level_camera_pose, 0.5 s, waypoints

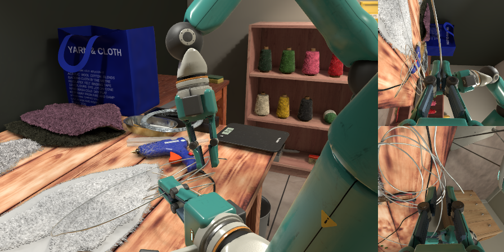R 29 291 546, 17 93 -32, 96 -23 -15, 16. L -37 270 417, -52 0 85, 0 -100 0, 0. Camera 446, -1 37 93, 100 2 0
R507573386517593468596477485016 L491568354448500585500400500000

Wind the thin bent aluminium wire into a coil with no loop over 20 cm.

R508573386517593468596478486000 L491567354447500585500400499000
